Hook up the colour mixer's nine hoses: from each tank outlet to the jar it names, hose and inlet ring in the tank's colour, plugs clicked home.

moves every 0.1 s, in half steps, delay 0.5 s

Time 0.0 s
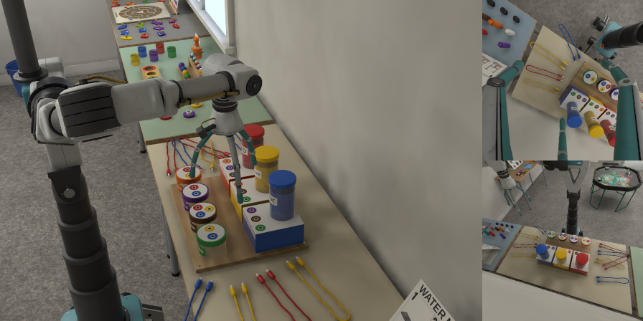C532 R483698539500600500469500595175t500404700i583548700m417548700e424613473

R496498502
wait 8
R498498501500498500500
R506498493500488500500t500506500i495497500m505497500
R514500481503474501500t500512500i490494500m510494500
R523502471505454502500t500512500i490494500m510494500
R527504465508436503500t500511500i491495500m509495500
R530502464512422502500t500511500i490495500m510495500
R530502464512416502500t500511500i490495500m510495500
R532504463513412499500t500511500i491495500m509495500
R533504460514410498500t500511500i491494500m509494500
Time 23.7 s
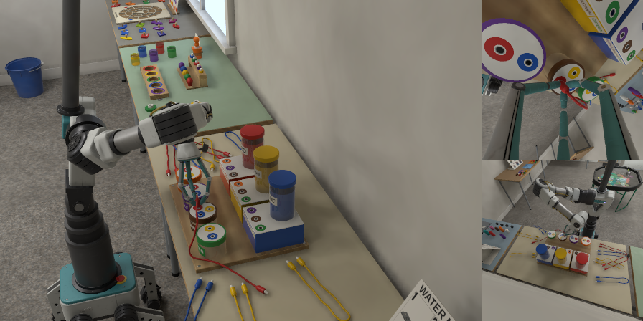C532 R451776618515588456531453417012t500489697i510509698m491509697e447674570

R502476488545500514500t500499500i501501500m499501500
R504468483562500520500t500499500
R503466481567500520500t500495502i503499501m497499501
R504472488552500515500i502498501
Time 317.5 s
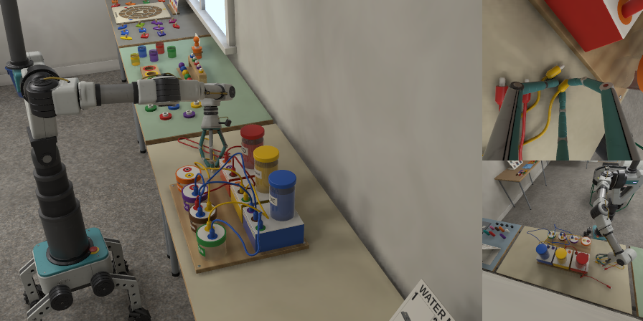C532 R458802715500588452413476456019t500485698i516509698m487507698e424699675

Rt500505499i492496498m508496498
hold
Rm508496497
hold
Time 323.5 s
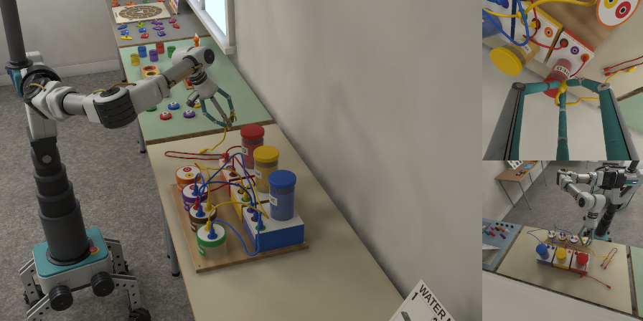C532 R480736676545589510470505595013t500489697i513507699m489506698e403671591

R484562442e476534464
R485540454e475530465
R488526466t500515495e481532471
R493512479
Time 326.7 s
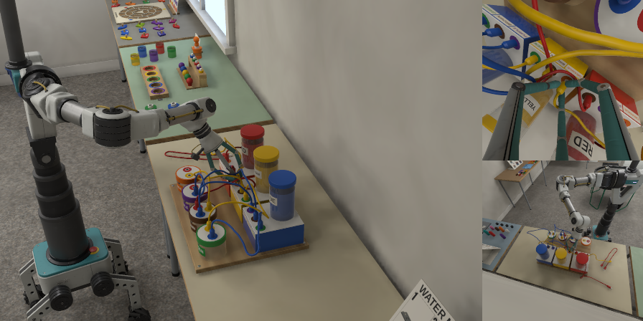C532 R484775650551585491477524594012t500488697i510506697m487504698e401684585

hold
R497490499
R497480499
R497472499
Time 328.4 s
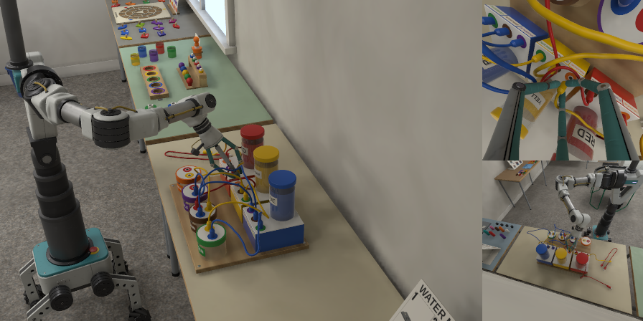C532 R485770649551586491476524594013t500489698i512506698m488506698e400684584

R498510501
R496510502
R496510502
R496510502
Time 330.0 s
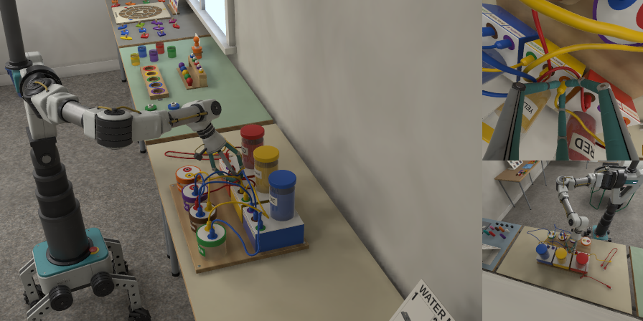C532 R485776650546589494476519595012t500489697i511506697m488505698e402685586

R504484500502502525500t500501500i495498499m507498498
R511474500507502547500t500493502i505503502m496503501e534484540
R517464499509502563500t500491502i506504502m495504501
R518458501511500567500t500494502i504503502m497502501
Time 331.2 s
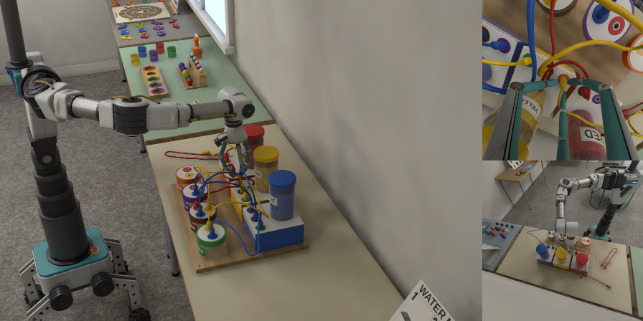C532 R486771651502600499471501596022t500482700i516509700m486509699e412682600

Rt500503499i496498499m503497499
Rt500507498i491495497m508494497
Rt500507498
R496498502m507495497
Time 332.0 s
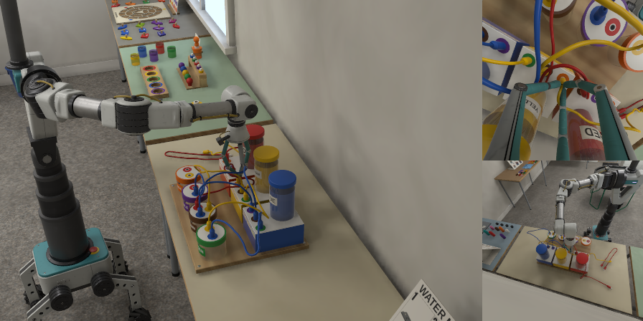C532 R486770651500600500471500596005t500489699i506504699m493505699e413683601

R494534492
R495538489
R495540489
R496540491
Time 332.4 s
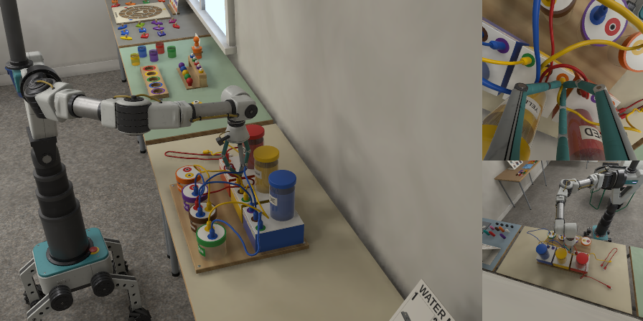C532 R486771651500600500471500596004t500490699i506504699m493505699e413683601

R499532492
hold
hold
hold
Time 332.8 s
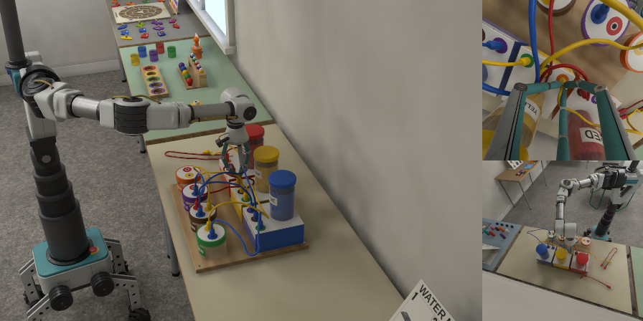C532 R486772651501600501471500596005t500490698i507505698m493506698e413684601

R498514496
R500496500
R502486504t500503500i496496499m504495499
R500478504t500498501i502499500m498499500
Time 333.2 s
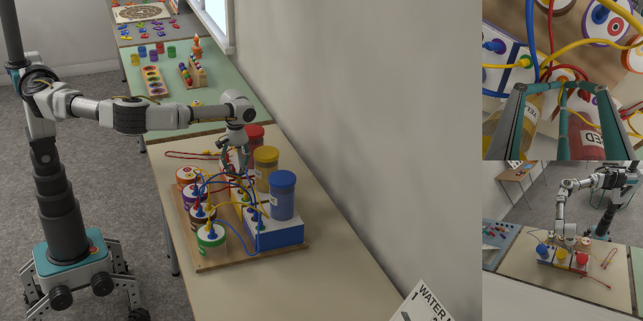C532 R485773650501600501471499596006t500491698i507506698m493506698e413684601

R498474505t500490501i510504501m489504501
R497468503t500495501i504502500m493501501
R497456503t500493501i508504501m489504502
R497440503t500491500i508505500m486505501
R497412503t500486500i513507500m479509500
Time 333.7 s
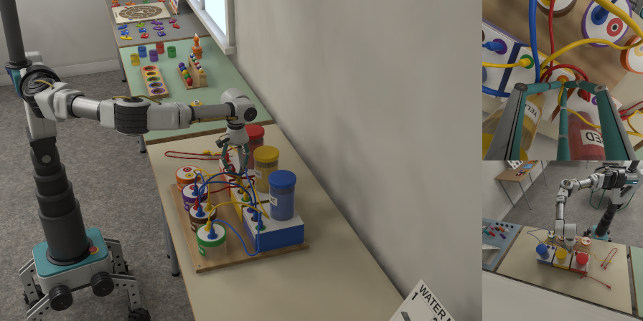C532 R486772650500600500471500596006t500491698i507506699m494506699e413684601

R496388502t500488500i511506500m480509499e495460504
R496366502m493504499
R494358507t500505500i496498500m505499500
R488364529502504504500t500506500i495498500m510495501
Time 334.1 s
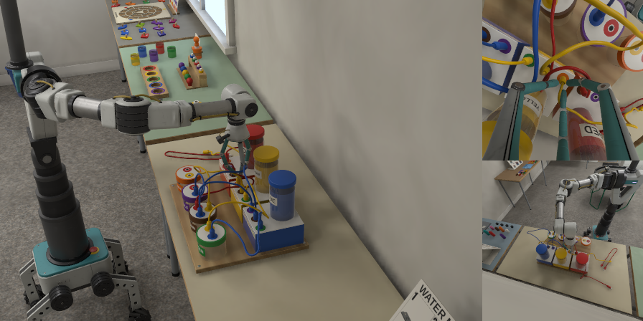C532 R486768651500600500471500596018t500484700i514508699m488508699e413682601

R478384557503508507500t500506500i495498500m510495501
R469416593507512512500i498499500m501499500
R461448620509516516500t500508498i491494498m507496498
R457476635510520520500t500502500i498499500m503498500e530492568
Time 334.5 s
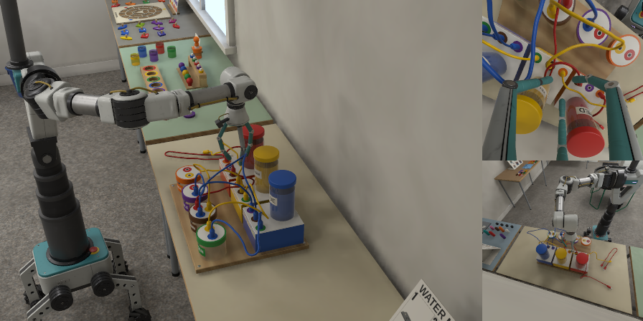C532 R486751651500600500471500596054t500469700i527515700m466518699e412676600

R455494640510522520500t500505498i495497498m508496498e531498569
R453506641510520520500t500497501i503502501m501500501e528502568
R453516641512518519500
R452528639510518518500m498501501
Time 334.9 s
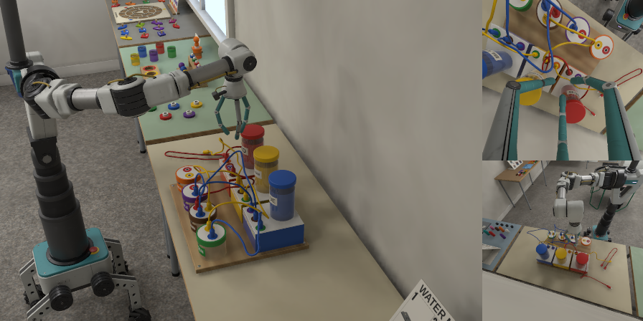C532 R483731659497600502475497597038t500476700i521513700m477513700e413669606

R453538637510518518500
R456550633510518518500
R457562626510516518500
R461578618508516518500
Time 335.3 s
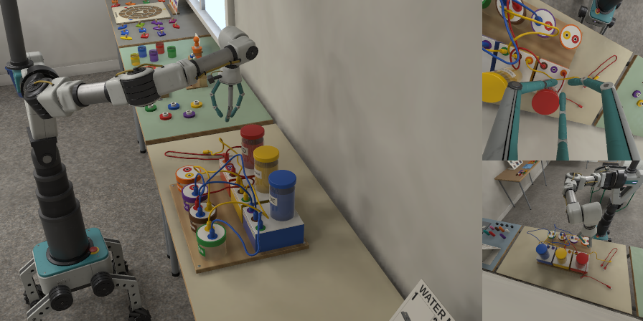C532 R475728683486599509487489599026t500481698i516510698m482510698e418667618

R463592609507516517500
R467606596506514515500
R470618584505512513500
R474628567504508509500
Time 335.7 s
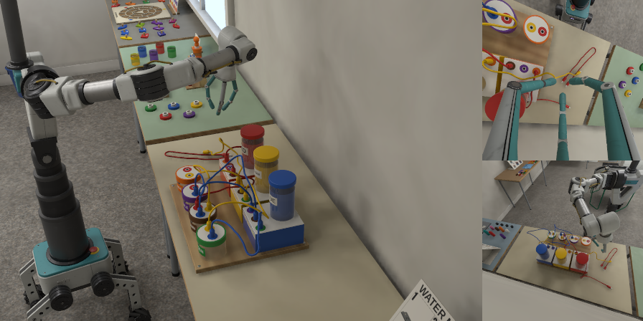C532 R467734707477596516499484599032t500478700i519511699m481511700e423671629

R478636552502506506500
R483632537
R488624524503502501500
R491604515
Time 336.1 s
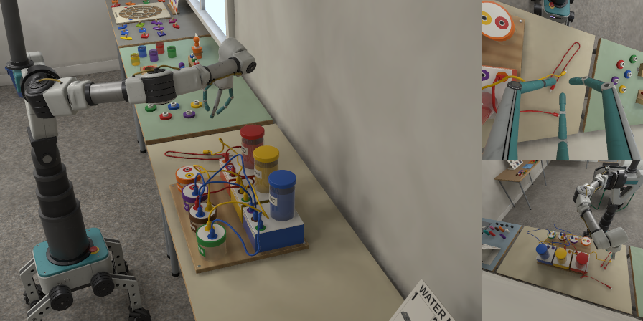C532 R460749726469593522510481598032t500478700i519511699m481511699e426680641

R494584507
R495560504
R496542502e499520513
R496524502
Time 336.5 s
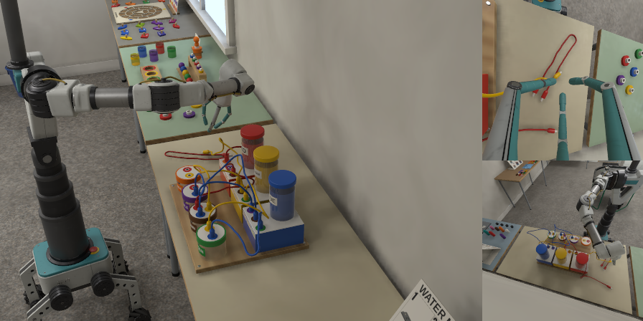C532 R457772737465591524515480597032t500478700i519511699m481511699e428692648

R498510501
R498502501
hold
hold
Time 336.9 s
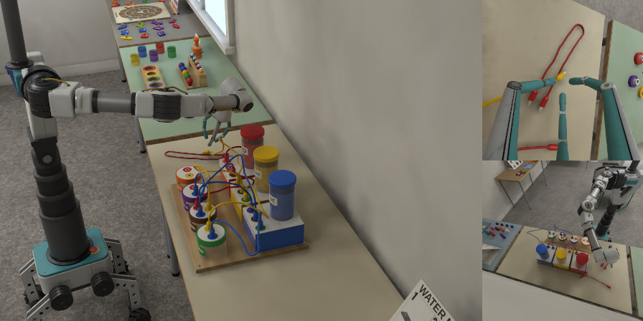C532 R456788739465590525515479597032t500478700i519511699m481511699e427701651

hold
hold
R484512502501500502500
R470528506
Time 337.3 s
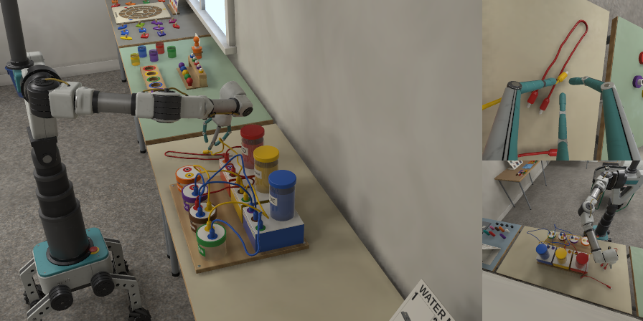C532 R456792739465590525515479597032t500478700i519511699m481511699e427702652

R466540508
R473538509
R482530510
R486522508t500502500i498499500m502499500
R492514506t500504499i495497499m505497499
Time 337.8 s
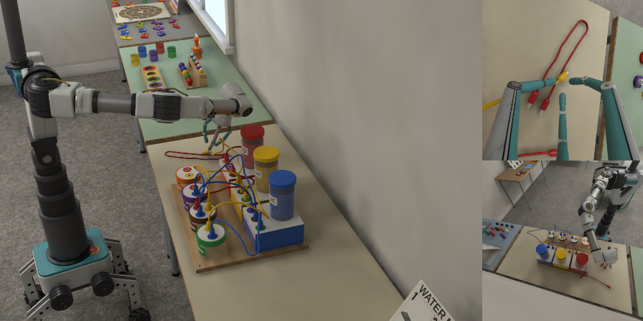C532 R456792739465590525515479596032t500478700i519511699m481511699e427702652

R493508503t500502500i498499500m502499500
Rt500504499i496497499m505497499
Rt500499501i501501501m499501501
Rt500499500
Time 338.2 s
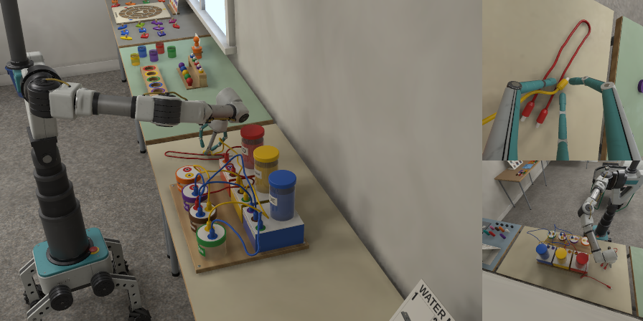C532 R451799740464590526516479596032t500478700i519511699m481511699e427706652

Rt500501500i499499500m501499500
Rt500507498i492495497m508495497
Rt500499500i499499500m501499500
Rt500503500i495497499m505497499
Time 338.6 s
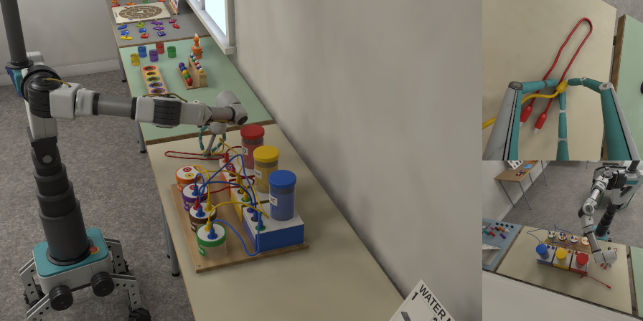C532 R450801741464590526516479596024t500481699i516509699m484509699e426707652

Rt500508498i490494497m510494497
Rt500513496i484491494m516491494
Rt500509497i488493495m512493495
R498498501t500506498i491495496m509494496
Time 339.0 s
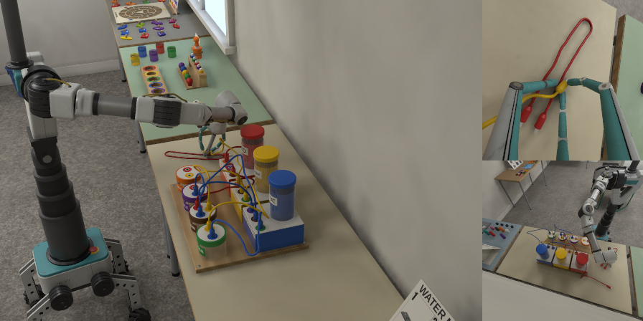C532 R450801741464590526516479596019t500483699i514508699m486508699e426707652

hold
hold
hold
hold
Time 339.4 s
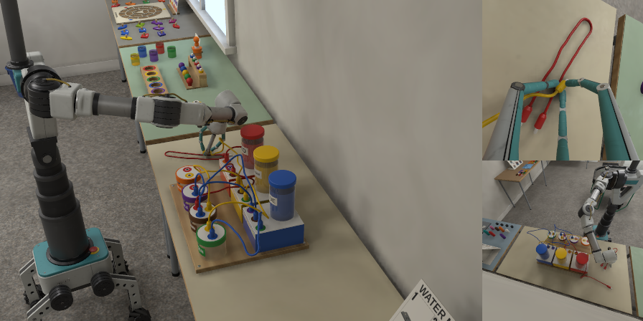C532 R450801741464590526516479596015t500485699i511506699m489507699e427707652

R496476502t500511496i484492494m515490494
R497450499t500515494i479489491m520487491
R497414497t500516494
R497392493t500515495
R497372488m521486490
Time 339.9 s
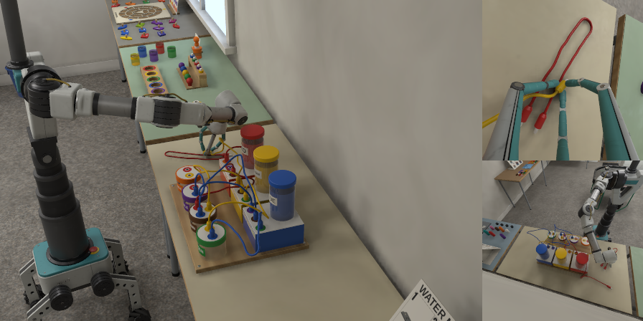C532 R450801741464590526516479596015t500485698i511506698m489507698e426707653

R495362483502498499500
R494356474503494497500
R490354465506490493500
R487358453508482484500
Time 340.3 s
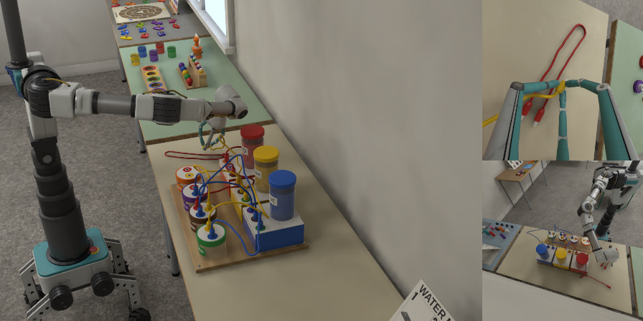C532 R450792740465590526516479596013t500486698i510506698m489507698e427703651

R484366440513474475500
R479382424519460462500
R477402408521450452500
R474426396520444444500e444470354
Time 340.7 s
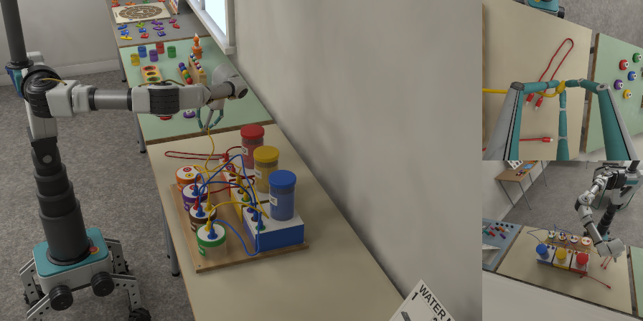C532 R450769737466590526514477596013t500486698i510506698m489507698e427692644

R472446386518440440500
R470468380513438438500
R468484377511438437500
R470500376505438435500
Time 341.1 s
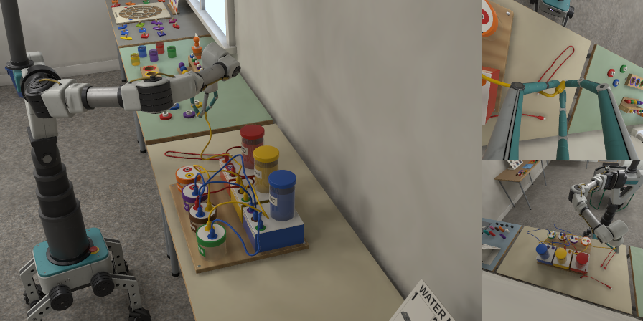C532 R448748727476593530493468594013t500486698i510506698m489507698e424680629

R468508377501440435500
R470522382496440432500
R471532389494442433500t500514495i479489490
R473552394491446437500
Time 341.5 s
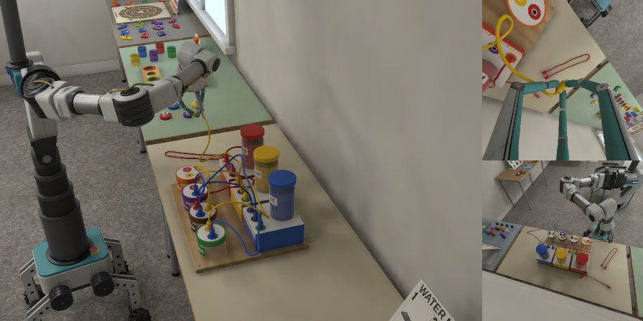C532 R446739707499593536449469580013t500486698i510506698m489507698e413677603

R474570400489454442500t500516494i479488490m522487490
R479588418489466459500e365550435
R483594438493480473500
R488590462495490489500
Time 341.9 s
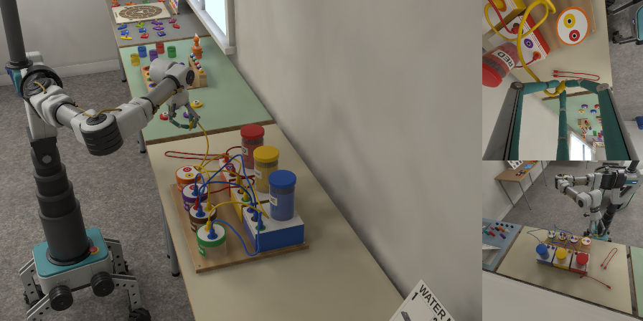C532 R443741686522589541417495555013t500486698i510506698m489507698e394685579

R493578477
R495558489499498498500
R498540494
R497522499
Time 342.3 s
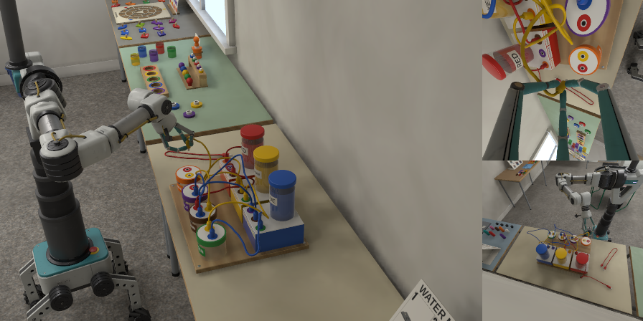C532 R440753670538581544409525532013t500486697i510506698m489507698e369694563

R498510501
hold
hold
hold
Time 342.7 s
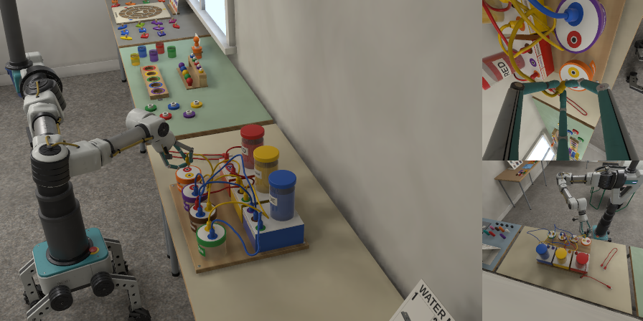C532 R439766666540580545409529529013t500487697i510506698m490507698e362697560

hold
hold
R497498503
hold
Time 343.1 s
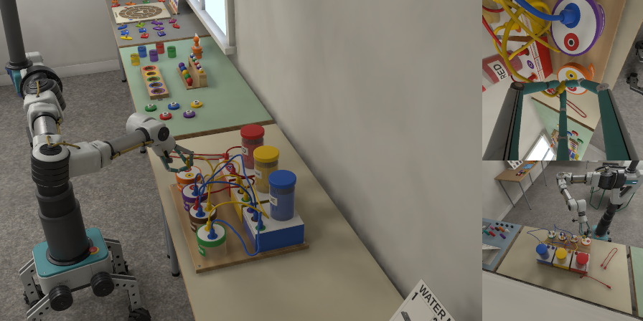C532 R440769665540580545409529529013t500487697i510506698m490507698e362697560

R495498504
hold
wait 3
R499502503499500503500
R500506504496500506500
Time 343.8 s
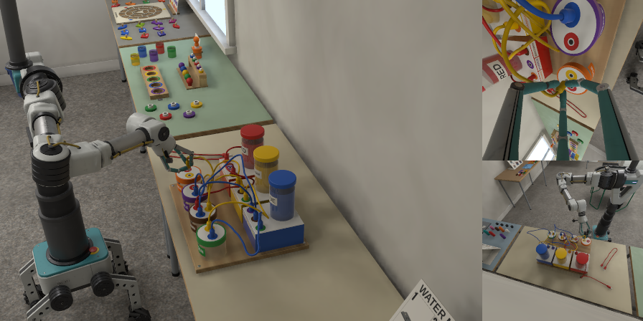C532 R439769666540580545409529529013t500487697i510506698m490507698e362696560

R500510504494500507500
R500510504494500507500
R497510503
R497510503
R497510503
R499510503
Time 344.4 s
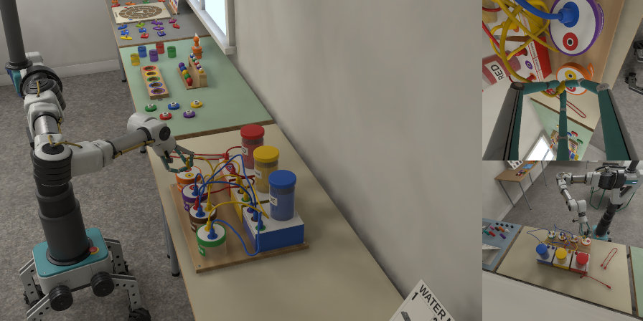C532 R439770666538582544408528529013t500487697i510506698m490507698e363696561

R498510501
R498510501
R496510502
R496510502
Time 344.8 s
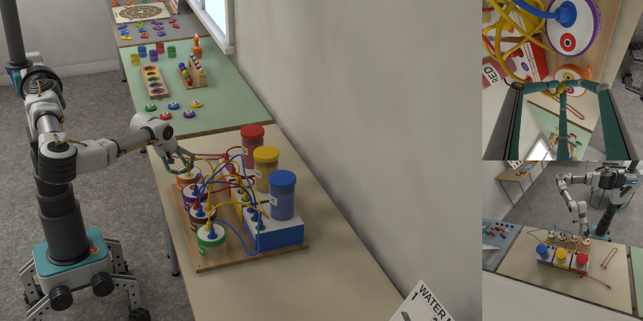C532 R439772666536583542408526528013t500487697i510506698m490507698e366696562

R496512502
R496514502t500519493i476486489m525485488
R496514502t500522492i473485487m528483486
R496512502t500524491i471483485m531482484
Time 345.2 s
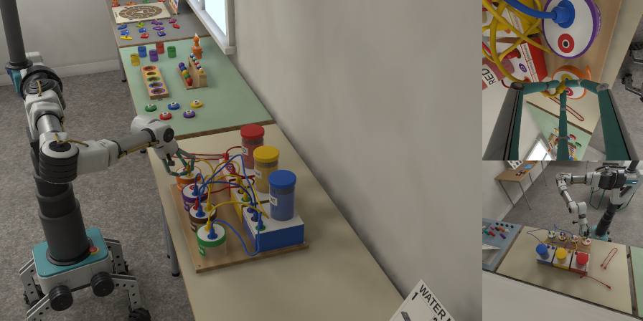C532 R440774666536583542408526528013t500487697i510506698m490507698e367696562

R496510502
hold
R496508502499500503500
hold
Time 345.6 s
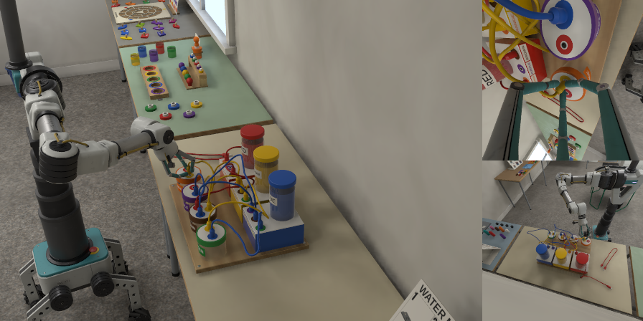C532 R440776666536583542408526528012t500486697i510506698m489507698e367695562

hold
hold
R496502502t500514495i484491493m518490492
R499496503497500503500t500501500i498499500m502499500
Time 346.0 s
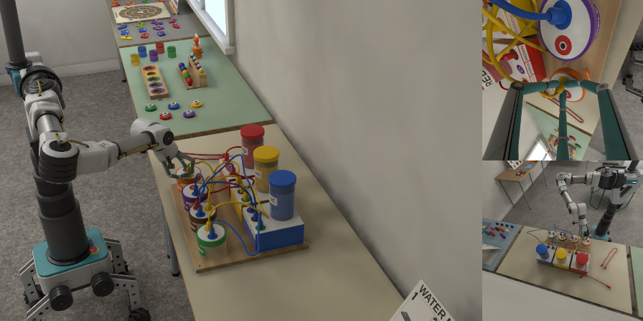C532 R439777666537583542408526528012t500486697i509506697m489507698e367695562

R503484507478500520500t500499500i501500500m499500500
R508472514457500537500t500499500i502501500m499500500
R514460522441500551500e676454604
R514456524436500555500t500498502i505503502m497501501
R508460518449500543500t500500501i498499500m503498499
R503472512465500530500t500506498i490494496m511494496
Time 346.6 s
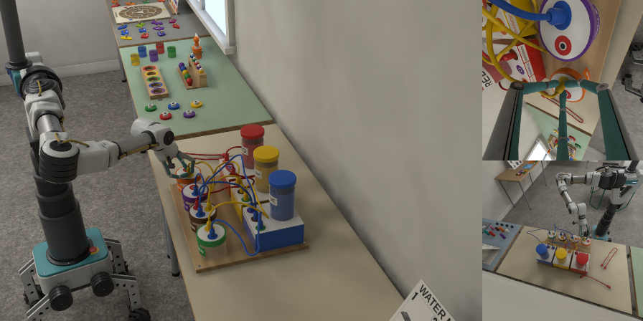C532 R439777666536583542408526528012t500486697i509506698m489507698e368695562

Rt500515494i479487491m521488491
R498494501t500499501i503501502m497501502
Rt500497502i503502502m498501502
Rt500506499i493496498m508496498
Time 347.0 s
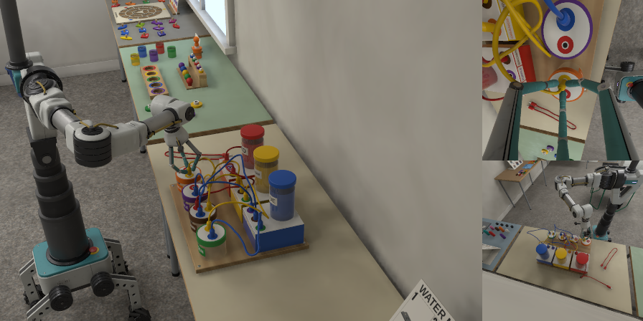C532 R440773666513598516403509523017t500484698i512507698m487508699e392689576

Rt500516494i480489491m520488491
Rt500514495i483491493m517490493
Rt500499501i500501501m500500501
R496498502t500502500i496498500m504498499
